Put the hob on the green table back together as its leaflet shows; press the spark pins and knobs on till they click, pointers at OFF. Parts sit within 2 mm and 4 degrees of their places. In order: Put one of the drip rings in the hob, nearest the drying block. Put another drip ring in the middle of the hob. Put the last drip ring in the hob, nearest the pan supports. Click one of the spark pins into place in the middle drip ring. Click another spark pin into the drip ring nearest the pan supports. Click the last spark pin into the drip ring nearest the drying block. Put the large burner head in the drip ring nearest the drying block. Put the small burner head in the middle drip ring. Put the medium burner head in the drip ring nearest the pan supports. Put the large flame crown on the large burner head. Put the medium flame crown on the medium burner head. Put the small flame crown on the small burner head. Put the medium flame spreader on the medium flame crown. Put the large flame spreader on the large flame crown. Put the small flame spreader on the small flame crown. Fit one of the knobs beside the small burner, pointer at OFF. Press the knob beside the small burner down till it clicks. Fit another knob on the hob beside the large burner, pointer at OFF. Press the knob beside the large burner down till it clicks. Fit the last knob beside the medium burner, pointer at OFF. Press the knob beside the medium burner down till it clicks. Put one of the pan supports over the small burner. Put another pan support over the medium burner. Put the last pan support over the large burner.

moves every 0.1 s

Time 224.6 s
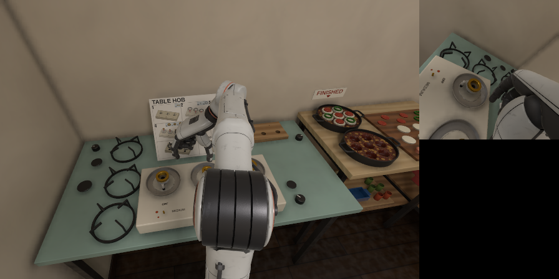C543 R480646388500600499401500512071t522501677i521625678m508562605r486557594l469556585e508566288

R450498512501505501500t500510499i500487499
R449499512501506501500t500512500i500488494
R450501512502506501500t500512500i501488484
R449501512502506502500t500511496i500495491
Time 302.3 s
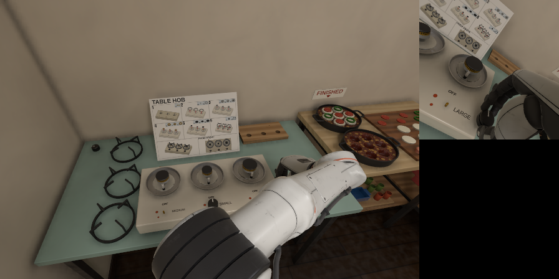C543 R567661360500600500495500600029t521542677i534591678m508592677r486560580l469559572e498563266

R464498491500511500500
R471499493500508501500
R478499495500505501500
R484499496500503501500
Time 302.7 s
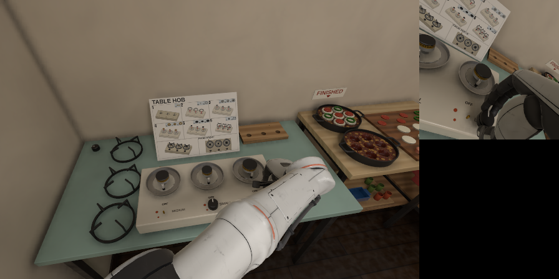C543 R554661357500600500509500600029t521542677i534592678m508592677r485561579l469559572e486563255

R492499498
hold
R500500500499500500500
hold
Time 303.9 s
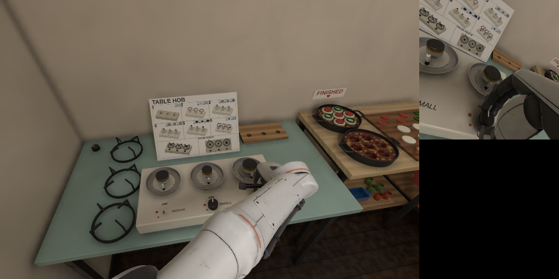C543 R546665357498600500512500599029t521542677i534592678m508592677r485561579l469559572e484563253

R500508500
Rt501513497
hold
hold
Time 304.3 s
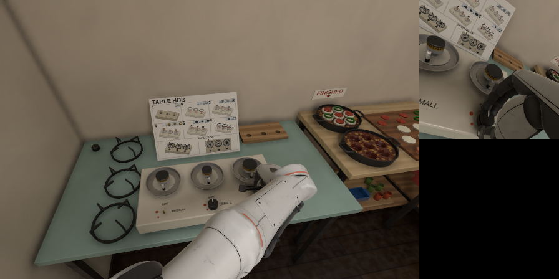C543 R546667357498600500512500599029t520542677i534592678m508592677r485561579l469559572e484563253

Rt501507498i499496499m500498499
Rt501500500i500501500m500499500
Rt500499500m500501500
Rt500499500i500501500m500502500
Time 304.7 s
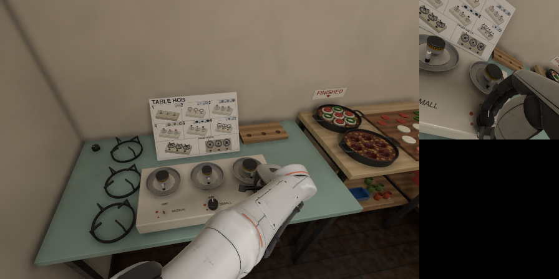C543 R546667357498600500512500599032t520540677i534593679m508593678r485561579l469559572e484563253

Rt500498500i500502500m500502500
Rt500497500i500503500m500503500
R500499500t501493500i500506500m500506500r500498505l501498504
R500495500t501495499m500505500
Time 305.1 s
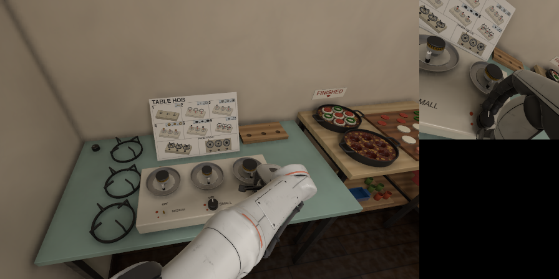C543 R546667357498600500511500599042t521535677i534598679m508599678r485559582l469558575e484563253

R499488500500500499500m500502500r500498509l501497508
R500483505500500498500i500500499r500498507l500499505
R503482514r500500505l500500504
R504489521500500499500r500500503l501500502
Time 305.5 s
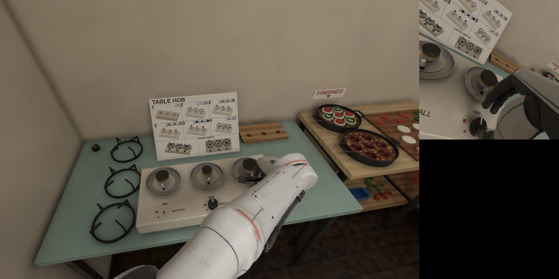C543 R547660361500600500512500599044t521534676i534599678m508599678r486558590l469556581e484563253

R504499521m501500500r500500503l501500502
R503506516l501500502
R502509507r500499502l501500502
R501509501
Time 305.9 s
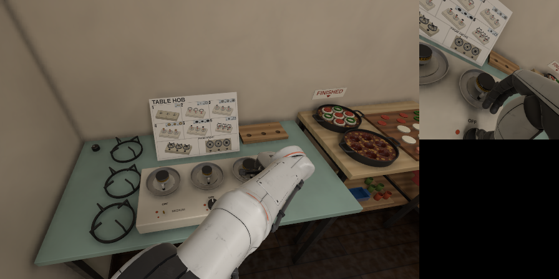C543 R549662366500600500512500599044t521533676i534599678m509599678r486557593l470556584e489563257

R500511499
R499513499t500500501
R499515499
R498515499
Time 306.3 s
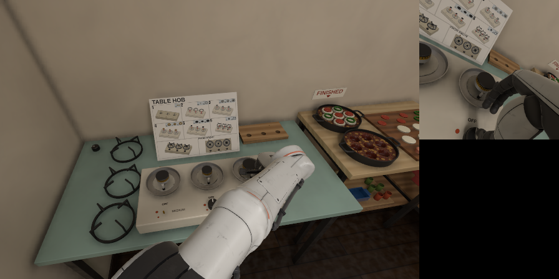C543 R549662366500600498512502599044t522534676i534599678m509599678r486557594l470556584e489562258

hold
R498511499t499500501
R498505499
R498499499t499499501
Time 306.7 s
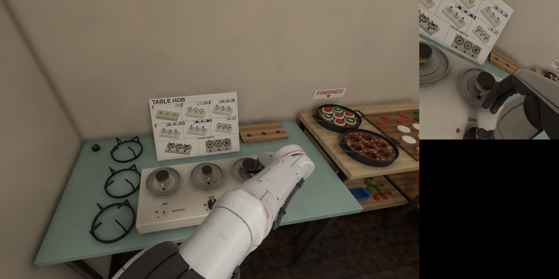C543 R549662366500600498512502599043t521535676i534599678m509599678r486557594l470556584e489563258

R499492500t499498501
R499490500
R500493500
R500498499t501500499
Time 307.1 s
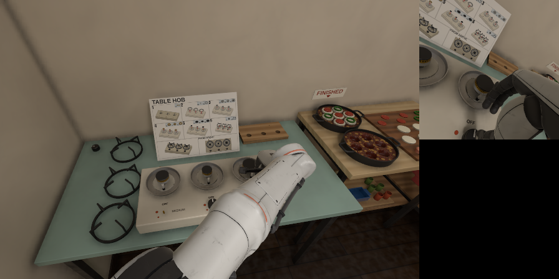C543 R549659366500600500512500599045t521533677i534599678m509599678r486557594l470556584e488563257

hold
hold
R500492500t500498500i500502500m500502500
R499484500
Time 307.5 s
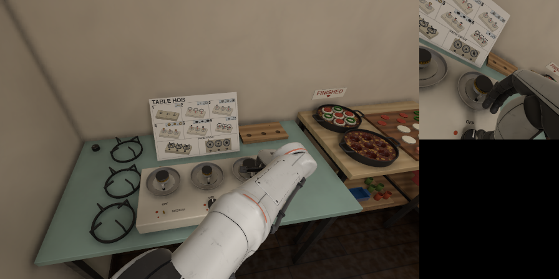C543 R548657366500600500512500599046t521533676i534600678m509601678r486557594l470556584e488563256

R493478502
R486478505500500501500
R472483511500500502500
R460490516500501503500
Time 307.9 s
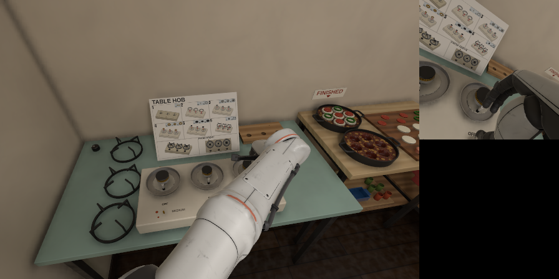C543 R539649370498600500512500599048t521532676i534601678m509601678r486557594l470556584e486563253

R452496519500501503500
R451498519501501504500
R450498519501501504500
R451499519501501504500
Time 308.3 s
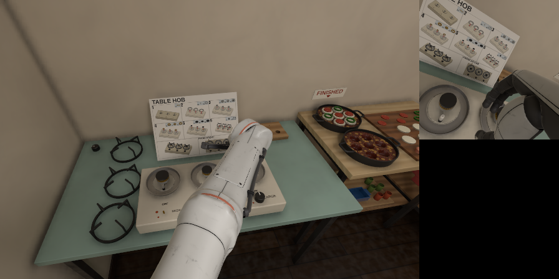C543 R518648378494600500514501599048t521532676i534601678m509601678r486557594l470556584e487563249

R450500520501501505500
R450500519502501505500
R451500519502501505500
R451501519501501505500
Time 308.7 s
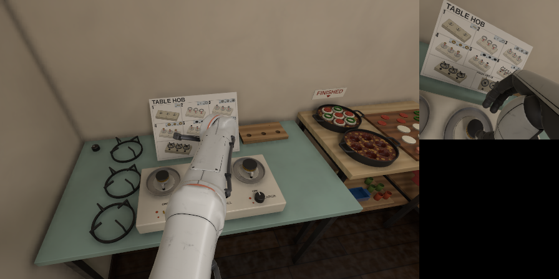C543 R496648386488599502516500599048t521532676i534601678m509601678r486557594l470556584e490563251

R450502519501501505500
R450501519502502506500
R451501519502502506500
R451502519502501506500
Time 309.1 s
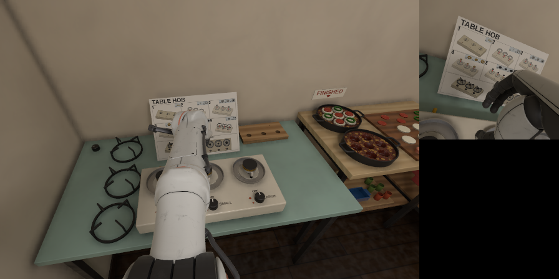C543 R474649395481598503518500598048t521532676i534601678m509601678r486557594l470556584e492563258

R451502520502501505500
R451502519501501505500
R451503519501501506500
R452503519502502506500
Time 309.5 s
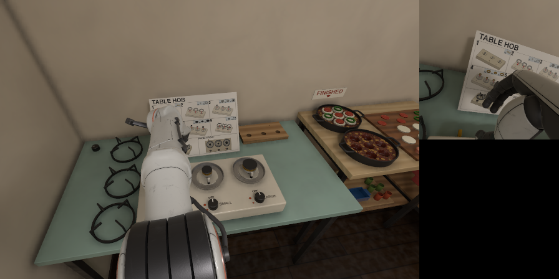C543 R452650403475597505520501598048t521532676i534601678m509601678r486557594l470556584e491563268

R451503519502502506500
R451503519502501505500
R452504519502501505500
R452504519502502506500
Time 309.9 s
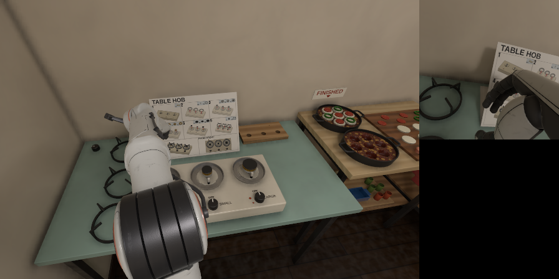C543 R430652412469595507522500597048t521532676i534601678m509601678r486557594l470556584e485565280

R452504519502502506500
R453504519502501505500
R453505519502501505500
R452506519502502505500
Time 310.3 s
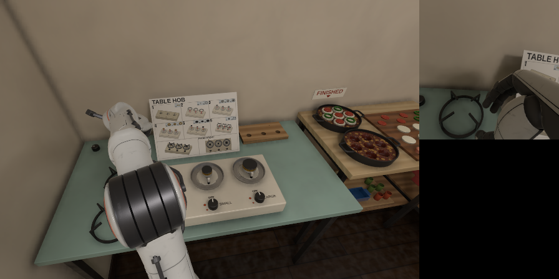C543 R408654420463592509524500597048t521532676i534601678m509601678r486557594l470556584e477569291

R452507519502502505500
R452508519502502505500
R453509519502501505500
R454510519502501505500
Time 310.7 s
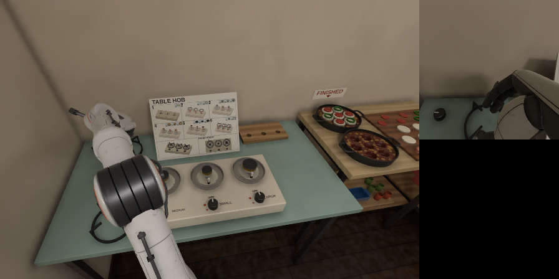C543 R386657428457590511526500597048t521532676i534601678m509601678r486557594l470556584e466577302

R454512519502502505500
R455516518502502504500
R459520517502501504500
R464523516502501504500
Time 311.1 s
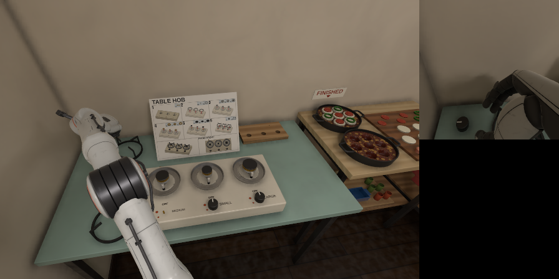C543 R366665436453587513528501596048t521532676i534601678m509601678r486557594l470556584e455589313

R474526513502501503500
R483527508502501503500
R493523505
R498517503501501502500
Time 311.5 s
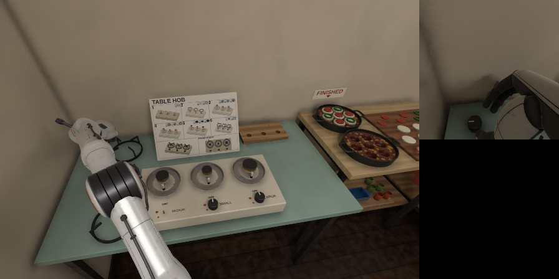C543 R359676439451586515529500596048t521532676i534601678m509601678r486557594l470556584e448598318

R501509501
hold
hold
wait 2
R503499500
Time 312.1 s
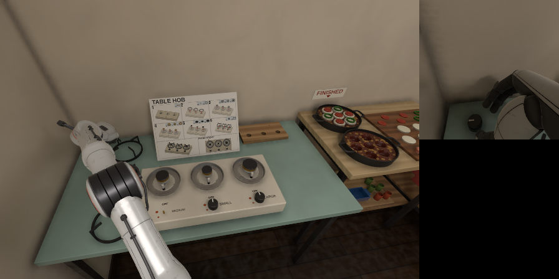C543 R359677439450585515530500596048t521532676i534601678m509601678r486557594l470556584e448599318

R504498499
R503498499
hold
hold
